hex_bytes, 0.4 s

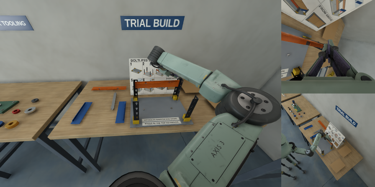R 235 291 575, 64 64 42, 54 -77 35, 0. Base. Head -4 38. Camera 507, 0 61 79, 100 0 0

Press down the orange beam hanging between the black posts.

8017E2817800800800FFF800800800800800
